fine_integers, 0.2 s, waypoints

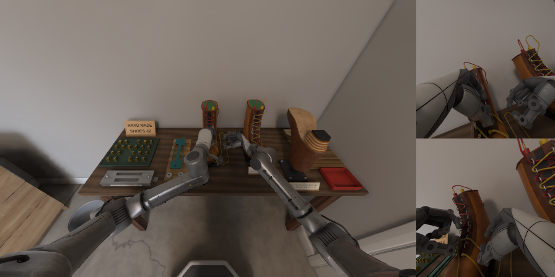R 686 -84 98, 19 90 -39, 96 -7 29, 6, tips 17 35 122, 18 68 124, 6 47 80, -11 44 72. L 675 -33 141, 66 -33 -67, -72 -4 -69, 5, tips 17 -35 123, 19 -66 124, 7 -47 80, -11 -43 71. Base. Head 0 42. Camera 139 -1 617, 74 0 -67, 0 -100 0
68582,-8416,9792,-14972,-16721,-12798,622,1709,3490,12222,1846,6776,12370,638,4688,7972,-1070,4371,7154,67498,-3251,14063,-17709,19441,-10847,534,1707,-3505,12267,1857,-6641,12382,662,-4677,8011,-1059,-4336,7105,0,0,0,0,7322

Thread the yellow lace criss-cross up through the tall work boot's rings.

68582,-6616,8792,-16555,-13209,-11613,673,1697,3514,12220,1841,6714,12359,626,4713,8009,-1106,4415,7089,67498,-3251,14063,-17723,19431,-10857,556,1764,-3430,12253,1885,-6533,12311,652,-4696,8042,-1058,-4310,7090,-4,-4,5,-7,7321
